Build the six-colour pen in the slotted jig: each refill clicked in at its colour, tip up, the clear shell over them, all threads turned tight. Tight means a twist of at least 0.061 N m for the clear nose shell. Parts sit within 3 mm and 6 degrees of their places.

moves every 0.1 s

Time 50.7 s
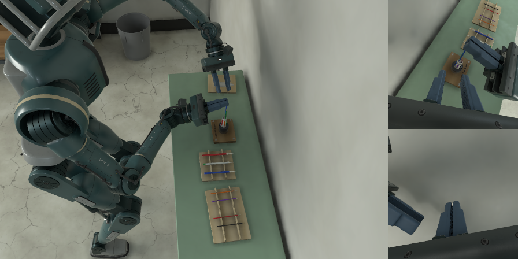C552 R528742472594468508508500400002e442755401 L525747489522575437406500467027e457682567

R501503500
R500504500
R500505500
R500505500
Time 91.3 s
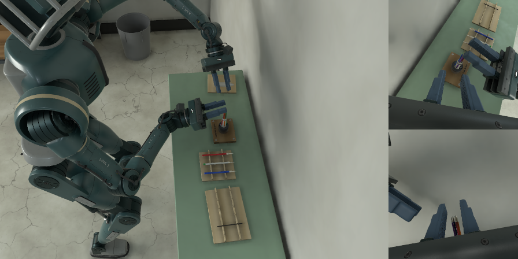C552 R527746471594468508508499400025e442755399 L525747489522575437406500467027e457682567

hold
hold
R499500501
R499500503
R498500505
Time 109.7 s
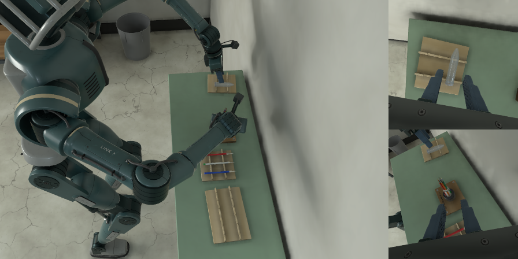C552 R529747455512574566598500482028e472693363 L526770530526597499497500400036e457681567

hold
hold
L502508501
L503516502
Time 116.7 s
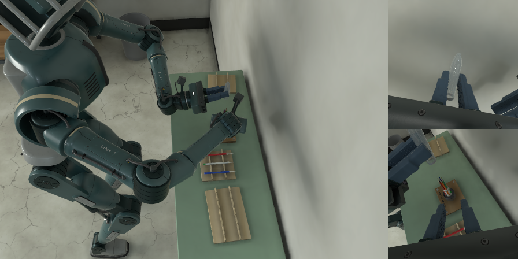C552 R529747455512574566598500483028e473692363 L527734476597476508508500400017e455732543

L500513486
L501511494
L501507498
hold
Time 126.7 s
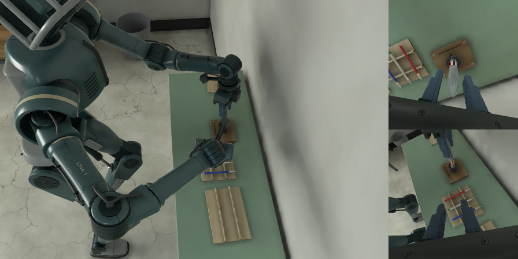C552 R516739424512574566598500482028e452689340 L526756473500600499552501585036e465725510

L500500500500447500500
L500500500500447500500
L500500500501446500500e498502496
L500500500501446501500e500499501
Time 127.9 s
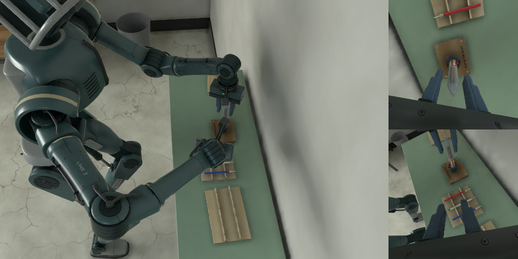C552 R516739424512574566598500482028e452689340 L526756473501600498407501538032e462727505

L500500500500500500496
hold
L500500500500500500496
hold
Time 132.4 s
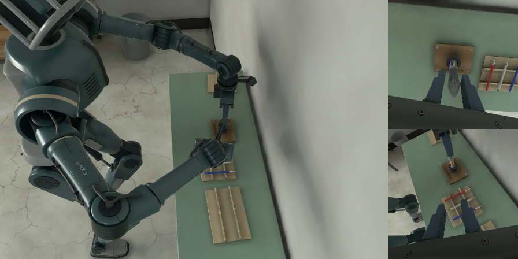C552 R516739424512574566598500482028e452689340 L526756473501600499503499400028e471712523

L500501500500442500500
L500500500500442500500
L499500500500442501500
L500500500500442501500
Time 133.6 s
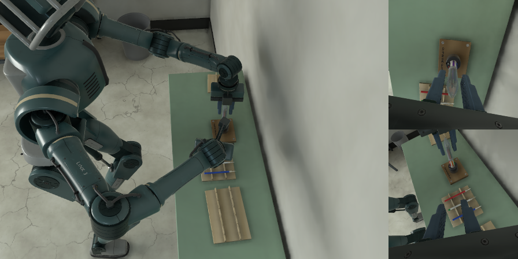C552 R516739424512574566598500482028e452689340 L526757473500600500600500496028e469718519

L500500500
L500500500500490500500
L500500500500469500500
L500500500500451500500
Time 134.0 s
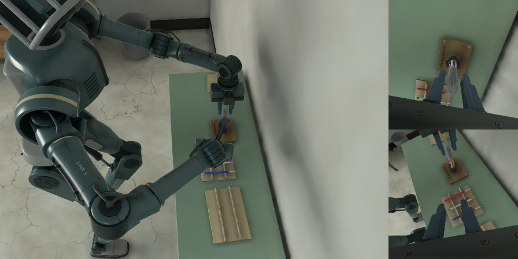C552 R516739424512574566598500482028e452689340 L526756473500600499599500515028e468718518

L500501500500444501500
L500500500500444501500
L500500500501444501500
L500500499501444500500
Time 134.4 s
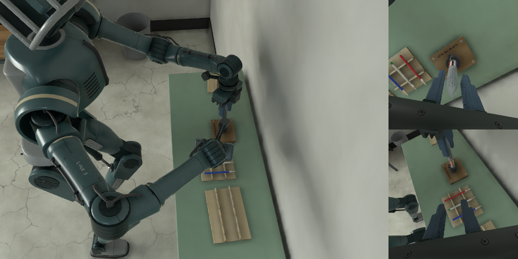C552 R516739424512574566598500482028e452689340 L526757473499600499558501581028e467722515

L500500499501444500500
L499500500500444500500
L500500500500444500500
L500501500500444501500
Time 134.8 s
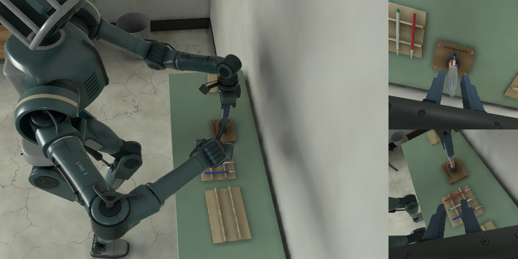C552 R516739424512574566598500482028e452689340 L526757473500600498481502598028e465725511

L500500500500443501500e496505491
L500500500501443501500
L500500500501444500500
L500500500501454500500e496504494
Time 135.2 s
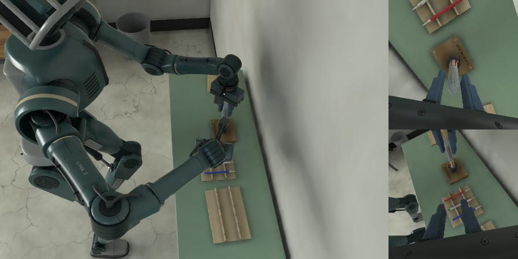C552 R516739424512574566598500482028e452689340 L526757473500600498416501554028e463727506

L500500500500475500500
hold
hold
L500500500500500500496
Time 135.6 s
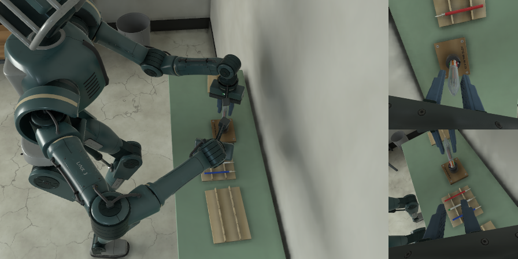C552 R516739424512574566598500482028e452689340 L526757473501600498406501534028e463727506

hold
L500500500500500500496
hold
L500500500500501500496
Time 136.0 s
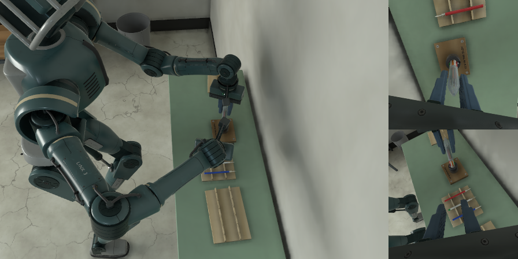C552 R516739424512574566598500482028e452689340 L526757473501600498406501534021e463727506

hold
L500500500500500500496
hold
L500500500500510500496
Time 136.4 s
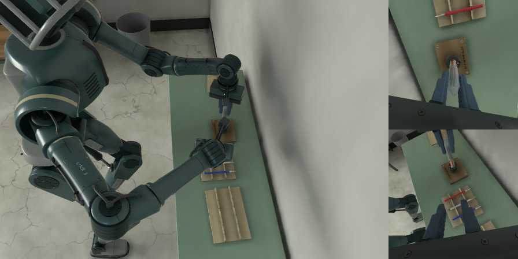C552 R516739424512574566598500482028e452689340 L526757473501600498406501535017e463727506

L500500500500532500500
L500500500500550500500
L500500500500557500500
L500500500500558499500
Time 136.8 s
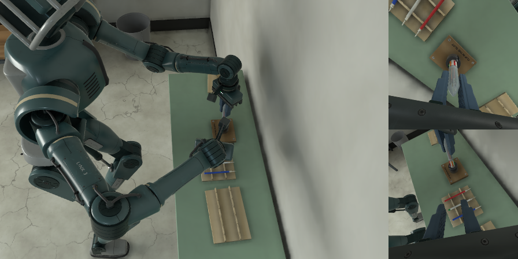C552 R516739424512574566598500482028e452689340 L526757473500600498451501587017e464726509

L500500501499558500500
L500500501499559500500
L500500500500558500500
L500500500500558499500
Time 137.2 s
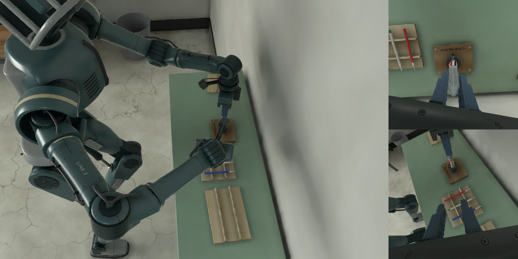C552 R516739424512574566598500482028e452689340 L526757473499600499522501598017e466723513

L500500500500558500500
L500500501499558500500e505490511
L500500501500558500500
L500500500500559500500
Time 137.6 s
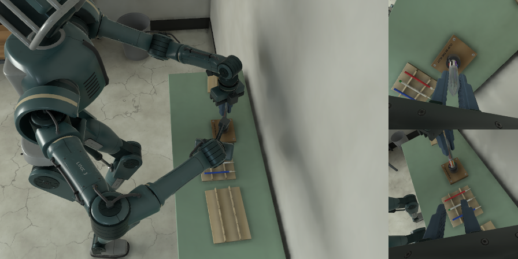C552 R516739424512574566598500482028e452689340 L526757473500600500592501540017e468719518

L500500500500558499500
L500500501500558500500
L500500501500558500500
L500500500500558500500
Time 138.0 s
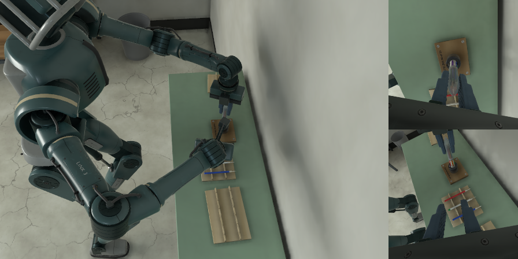C552 R516739424512574566598500482028e452689340 L526757473500600500595500468017e469716520

L500500500500558499500
L500500500500559500500
L500500501500559500500
L500500501500558500500
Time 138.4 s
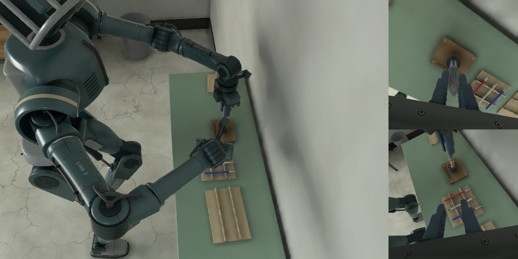C552 R516739424512574566598500482028e452689340 L526757473501600500529499404017e470713522

L500500501500558500500
L500500500500548500500
L500500500500526500500
hold
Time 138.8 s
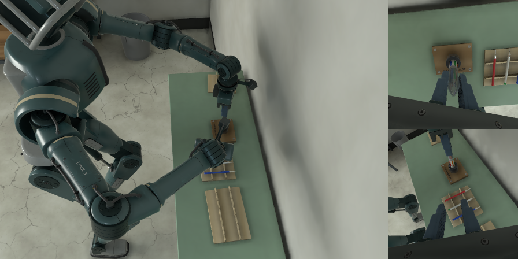C552 R516739424512574566598500482028e452689340 L526757473501600499476499403017e471711524

L500500500500497500500
hold
hold
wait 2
L500500500500500500511
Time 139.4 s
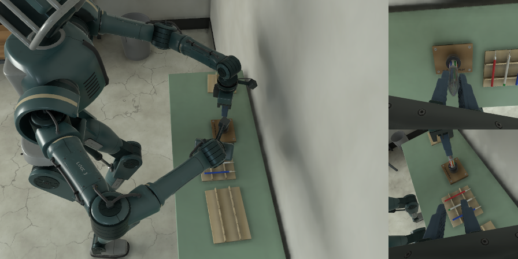C552 R516739424512574566598500482028e452689340 L526757473501600499479499402017e471711524

hold
hold
hold
L500500500500492500500
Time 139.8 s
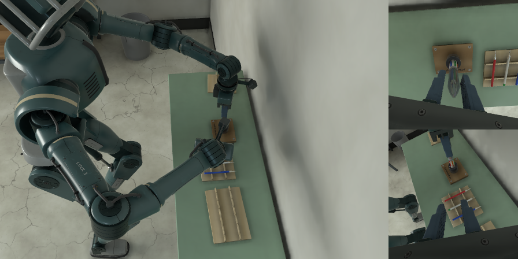C552 R516739424512574566598500482028e452689340 L526757473501600499479499402028e471711524

L500500500500472500500
L500500500500455500500
L500500500500448501500
L499500499500447501500
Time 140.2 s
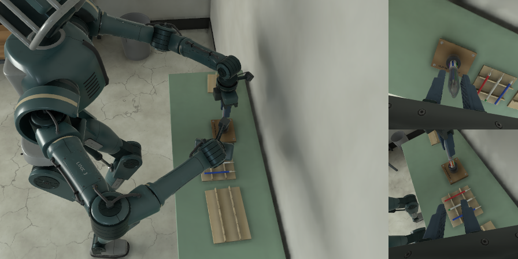C552 R516739424512574566598500482028e452689340 L526757473501600499532499405028e470713523

L500500500501447500500
L500500500501447500500
L500500500500446501500
L500500500500451501500
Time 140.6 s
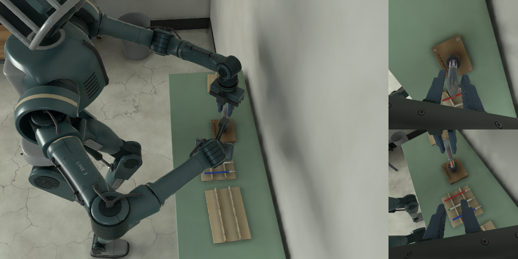C552 R516739424512574566598500482028e452689340 L526757473500600499589499454028e469716520

L500501500500465500500
L500501500501477500500
L500500500500482500500
L500500500500483500500
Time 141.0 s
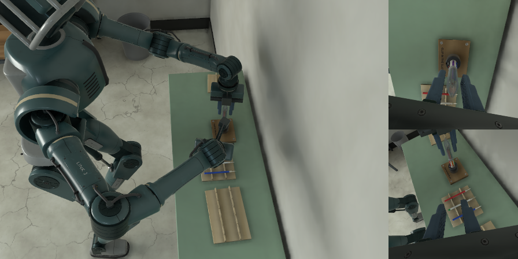C552 R516739424512574566598500482028e452689340 L526757473500600500600500491028e469718519

L500500500500504500500
hold
hold
hold
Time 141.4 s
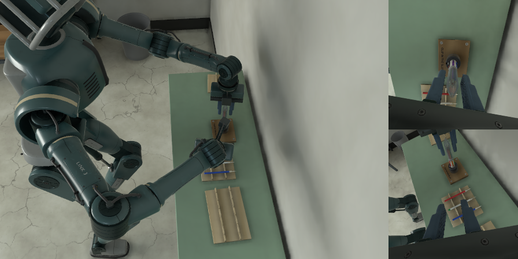C552 R516739424512574566598500482028e452689340 L526757473500600500600500490028e469718519

hold
L500500500500479500500
L500500500500458500500
L500500499500449501500
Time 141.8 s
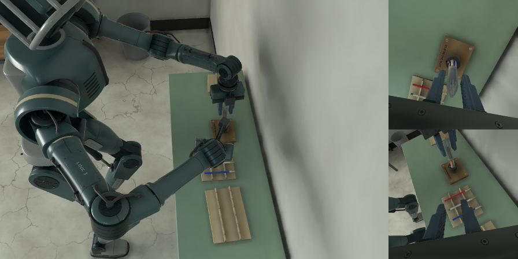C552 R516739424512574566598500482028e452689340 L526757473500600499596500528028e468719518

L500500500501449501500
L500500500501449501500
L499501500500449500500
L499500500500448500500
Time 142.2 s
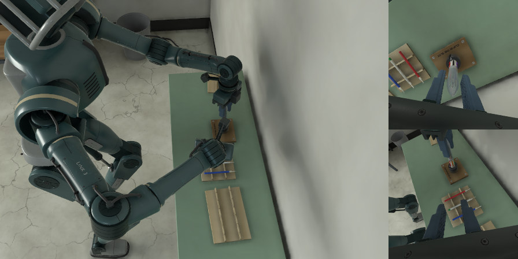C552 R516739424512574566598500482028e452689340 L526757473499600499560501580028e467722514

L500500500501448500500
L500500499501449500500
L500500500500449501500
L500500500500448501500
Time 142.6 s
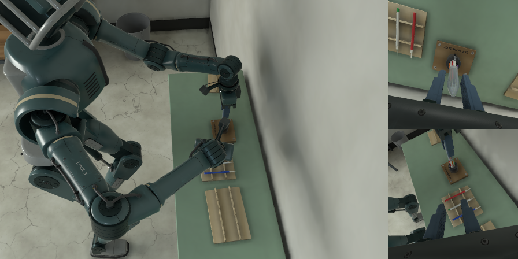C552 R516739424512574566598500482028e452689340 L526757473500600498490502600028e465725511

L500500500501452500500
L500500499501469500500
L500500500500488500500
hold
